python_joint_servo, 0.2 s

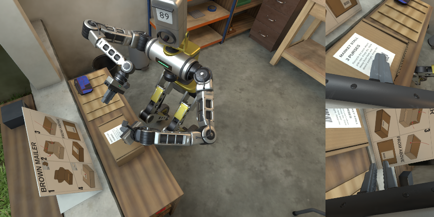R joints 120 32 -110 132 -132 83 28, 462 -87 909, 85 0 -53, 52 -18 84, 14. L joints 60 40 -52 93 -74 68 -47, 493 64 834, 6 -82 -58, -100 -7 0, 0. Torso joints 229. Base. Camera 722 517 1681, -45 -37 -81, -66 75 2
right.servo_j([2.086, 0.550, -1.915, 2.305, -2.295, 1.453, 0.484])
right.gripper.move(0.014)
left.servo_j([1.049, 0.706, -0.904, 1.623, -1.291, 1.180, -0.814])
left.gripper.move(0.000)
torso.move(0.229)
base.move(0.000, 0.000, 0.000)

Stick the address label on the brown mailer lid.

right.servo_j([2.085, 0.548, -1.915, 2.302, -2.294, 1.454, 0.484])
left.servo_j([1.013, 0.736, -0.901, 1.668, -1.292, 1.159, -0.816])
